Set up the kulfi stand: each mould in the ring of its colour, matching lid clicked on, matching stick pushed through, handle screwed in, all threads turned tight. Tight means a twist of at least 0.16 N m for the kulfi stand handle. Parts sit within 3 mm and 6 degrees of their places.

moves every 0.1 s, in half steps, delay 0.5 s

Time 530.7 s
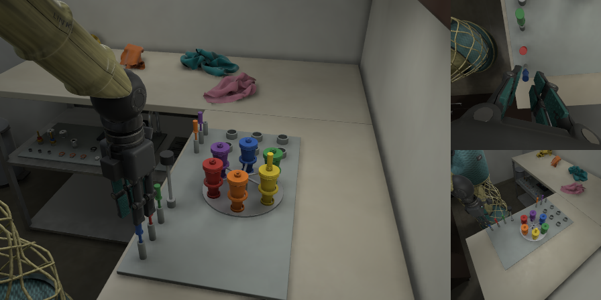C531 R459618392500600499584500446026e413471326

R500532500499500498473e526514510
R498520501e516510508
R498508501e505504503
R498502501e503502500
Re502500499
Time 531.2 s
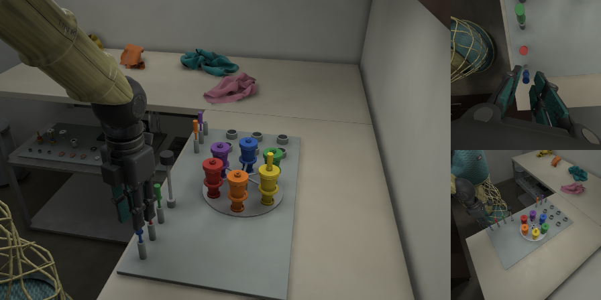C531 R459623392500600499584500446026e418473329

hold
hold
hold
hold
R500478500
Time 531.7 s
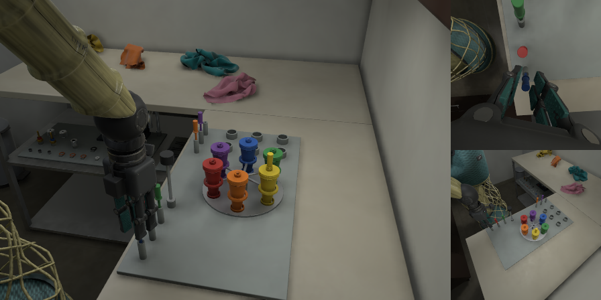C531 R459627392501600499584499446015e420474330

R500454500
R500432503e447474478
R503420508500500500500e444474478
R518426526e469480493
R538442549e501490512
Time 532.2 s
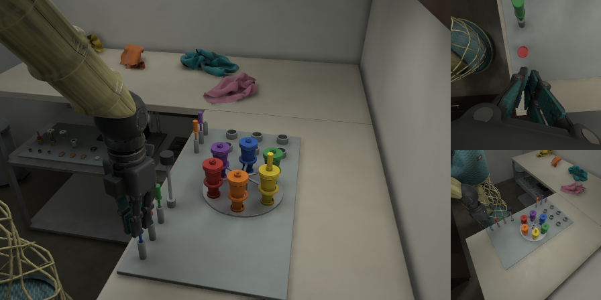C531 R459624392500600499584499446006e419473330

R551458564e530496535
R558466574e543498545
R562470579e550500554
R563476580e551502559
R564480582e551502562
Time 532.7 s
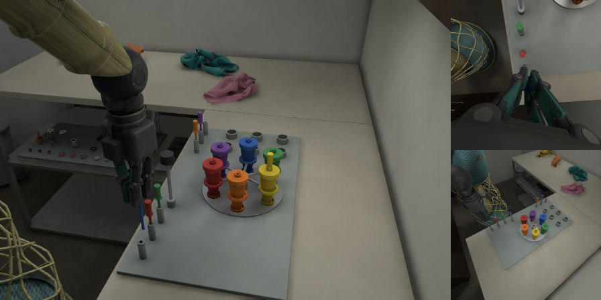C531 R463607398500600499584499446006e410468328

R564482585e551506564
R564482585
R566484583
R564486582
R563488583e543516565
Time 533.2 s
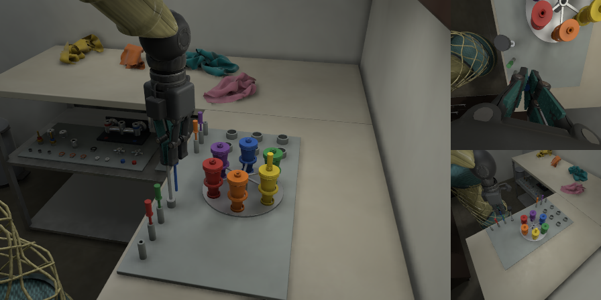C531 R479600419500600498584499446006e423467344

R564488582e543520565
R564490582e542520569
R564492582
R560496580502500499500
R554502569
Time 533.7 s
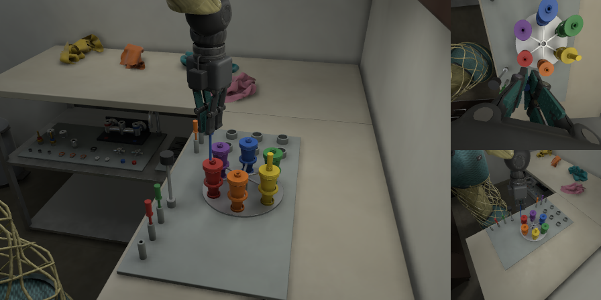C531 R496596442499600499584500446006e436470364

R545508554
R525514531
R510518513
R502512503
hold
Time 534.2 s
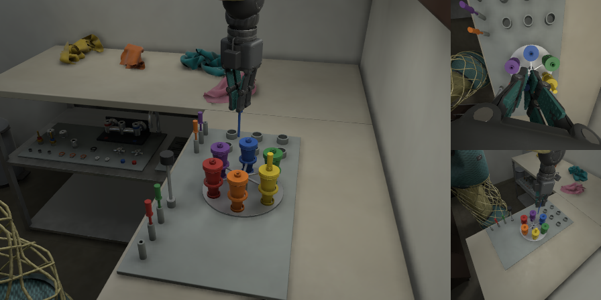C531 R513594464499600499584500446006e446476384

hold
hold
R499500498
hold
R500500497
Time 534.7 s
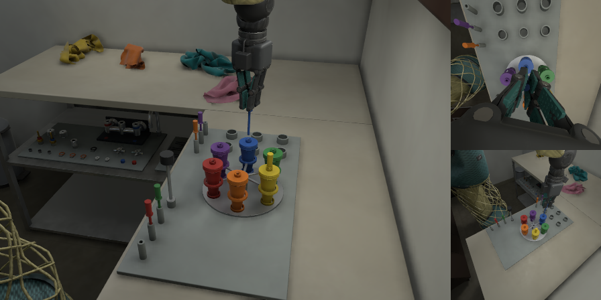C531 R516597469500600500584500446006e449479389

hold
hold
R498506501e503506495
R498514501
R498520501
R500522503
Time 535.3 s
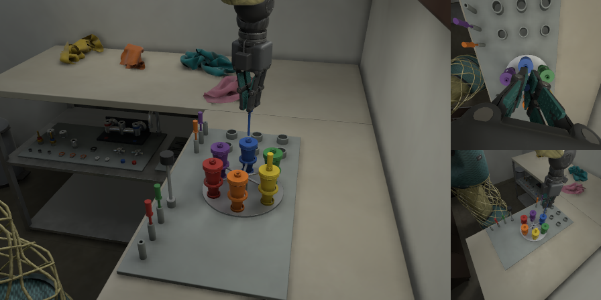C531 R516598468500600500584500446006e449479389

R500534503
R500548500
R499558498
R500556500e518528506
R498542501
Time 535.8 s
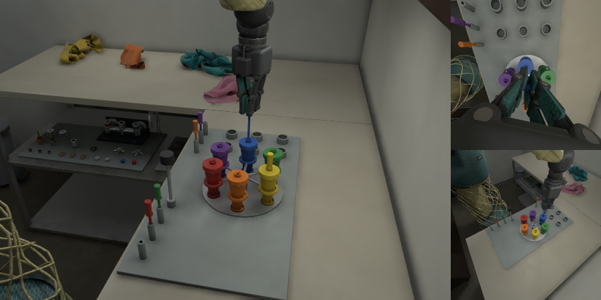C531 R516602468500600500584500446006e450481389

R498526501
R498514501
R498508501500500500521
R500504500
hold
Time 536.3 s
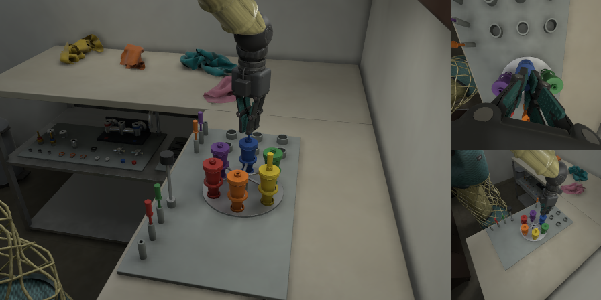C531 R516615468499600500584500446006e455487392

hold
hold
hold
R498478501
R498456501
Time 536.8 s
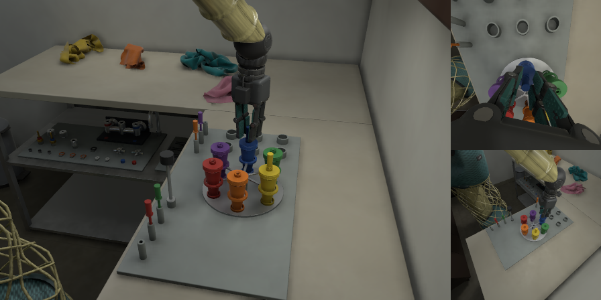C531 R516618468499600500584500446027e455488393

R495438504
R490434510
R474454535e483474508
R455482559e489480531
R441504574e491484553
R435516579500500500500e491488560
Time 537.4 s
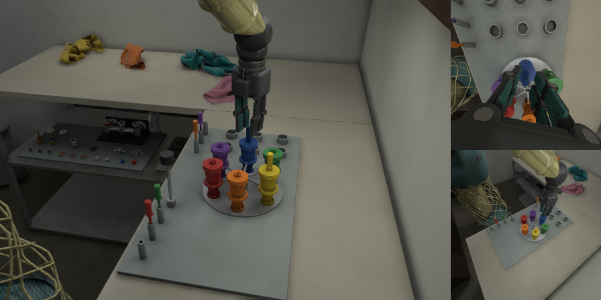C531 R515608469500600500584500446027e453484391

R433522580e494494566
R433526580e495496568
R436528581e494500571
R436528581e493502572
R443528570e494506566
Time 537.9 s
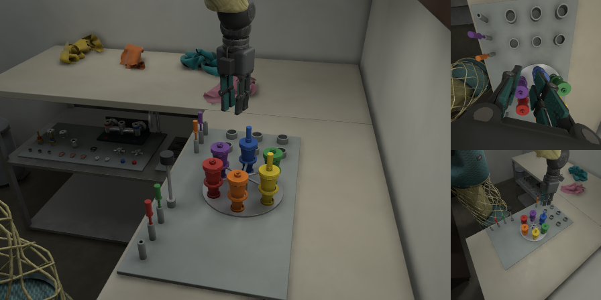C531 R501606486500600500584500446027e449479401

R455528556e496508554
R474528531e500512533
R490524513e502510516
R497514502e504506505
hold
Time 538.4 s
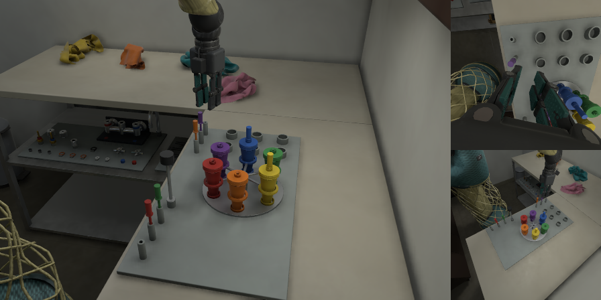C531 R486613505500600499584500446027e447478421

hold
hold
hold
hold
R500518500
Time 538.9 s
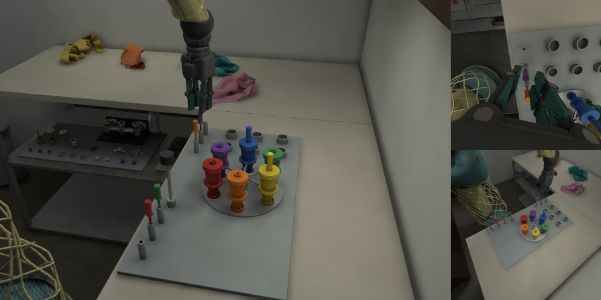C531 R482618509500600500584500446027e447480426

R502538499
R502542499
R502534499500500500473
R498520501
R497508500
R500502500
hold
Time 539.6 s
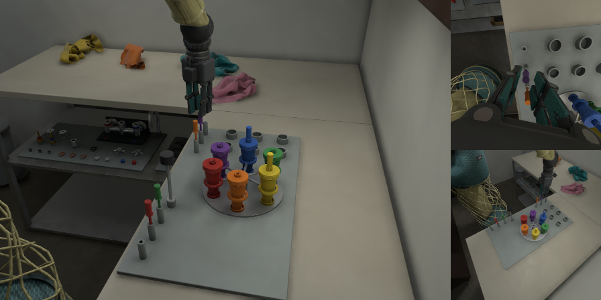C531 R482625509499600500584500446027e449484428

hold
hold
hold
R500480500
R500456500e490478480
